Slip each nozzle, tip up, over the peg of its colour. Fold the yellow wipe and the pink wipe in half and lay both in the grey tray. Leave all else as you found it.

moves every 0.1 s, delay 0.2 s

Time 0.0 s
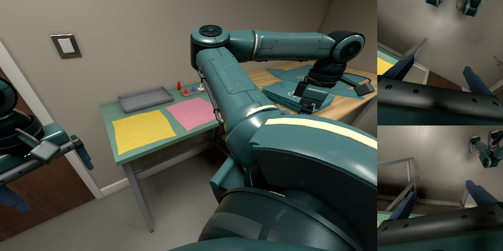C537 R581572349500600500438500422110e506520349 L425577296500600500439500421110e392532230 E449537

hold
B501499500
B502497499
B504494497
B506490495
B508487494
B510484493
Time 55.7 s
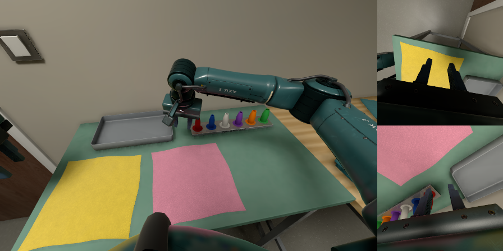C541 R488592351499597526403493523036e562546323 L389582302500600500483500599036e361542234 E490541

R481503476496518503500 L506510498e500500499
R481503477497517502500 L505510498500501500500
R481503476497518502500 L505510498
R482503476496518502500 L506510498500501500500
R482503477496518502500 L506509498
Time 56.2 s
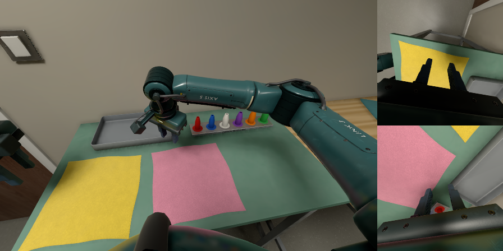C541 R477594338502598520417491555036e551549323 L392588301500600500486500599036e361542233 E490541

R482504476496518502500 L506509498500501500500
R481504476496518502500 L506509499500501500500
R481503476496518502500e482498498 L506509499500501500500
R481502476496517502500e484491499 L505509498500501500500
R482502477497517502500 L505508498500501500500
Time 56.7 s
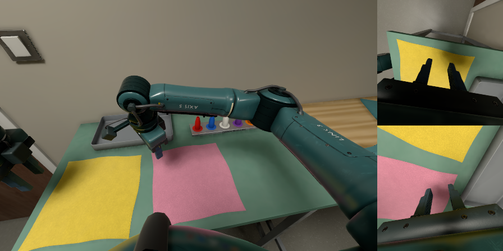C541 R467596324504599511440493580036e540551322 L396593300500600500487500599036e361543234 E490541

R481503476496518502500 L504507499
R481503476496518503500 L504506499500501500500
R481503476496518503500 L503506499
R481503477497518502500 L503505499
R483502480497516502500 L502504499
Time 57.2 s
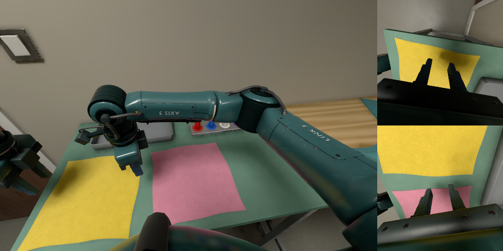C541 R457597311502600504470497595036e530551320 L398596299500600500489500599036e361544234 E490541

R488502484497511501500 L502503500500501499500
R492501490498507501500 L502502500
L501501500500500500500
hold
R500500500
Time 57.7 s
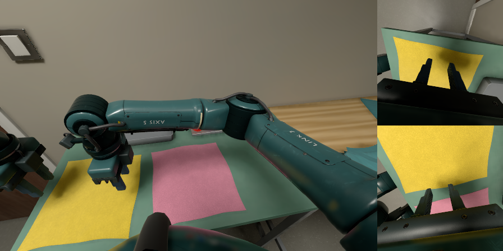C541 R451598304500600500489500599036e524553318 L399598299500600500490500599036e361544234 E490541

hold
R502508502 L498507498
R504520505 L496519496500499500500
R504527506 L496526496
R503527504 L497525498
R501521502 L499520499
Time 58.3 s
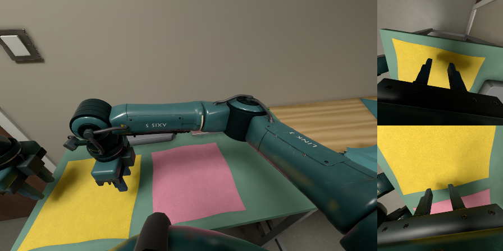C541 R452603305500600500489500599036e526556318 L398603298500600500489500599036e361546233 E490541

R500515500 L500515499
R500509500 L500509500
hold
hold
L500500500
